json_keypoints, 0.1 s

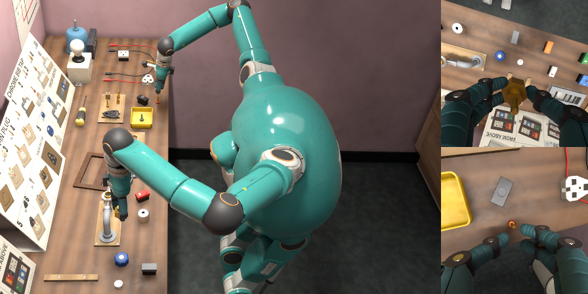R 364 -565 80, 12 -21 -97, -15 -97 19, 13, tips 0 -15 145, 12 15 146, -12 15 146. L 458 298 302, 1 0 -100, -21 98 0, 22, tips 0 22 145, 12 -17 146, -12 -18 146. Base. Camera 362 1263 1381, -11 -74 -66, -99 8 8
{"right": {"points": [349.7, -539.8, 196.8, 366.3, -549.1, 77.2, 361.5, -581.3, 83.6], "thumb": [0.0, -15.3, 144.8], "index": [11.5, 15.2, 146.0], "middle": [-11.5, 14.8, 146.1]}, "left": {"points": [456.8, 297.8, 422.4, 453.8, 318.4, 302.4, 462.5, 277.3, 302.5], "thumb": [0.0, 21.9, 145.1], "index": [11.5, -16.6, 146.0], "middle": [-11.5, -17.7, 146.3]}, "base": [0.0, 0.0, 0.000]}

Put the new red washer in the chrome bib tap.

{"right": {"points": [355.2, -544.1, 173.8, 371.4, -556.9, 54.8, 367.6, -582.2, 59.9], "thumb": [0.0, -9.3, 142.8], "index": [11.5, 10.2, 145.1], "middle": [-11.5, 9.8, 145.1]}, "left": {"points": [457.0, 297.5, 422.6, 455.4, 310.8, 302.6, 461.0, 284.3, 302.6], "thumb": [0.0, 4.1, 138.2], "index": [11.5, -3.9, 141.1], "middle": [-11.5, -0.9, 139.5]}, "base": [0.0, -0.2, 0.000]}
